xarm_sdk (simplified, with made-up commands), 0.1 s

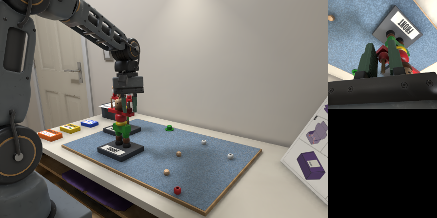R 440 37 183, -8 -9 -99, -77 63 0, 21. Base. Camera -64 -521 382, 75 61 -26, 63 -78 -2
arm.set_servo_cartesian([440.0, 36.8, 183.3, 180.0, -7.0, -129.4])
arm.set_gripper_position(191)
base.move(0.0, 0.0, 0.0)

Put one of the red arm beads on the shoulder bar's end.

arm.set_servo_cartesian([439.7, 36.8, 183.3, 180.0, -6.9, -129.4])
arm.set_gripper_position(298)
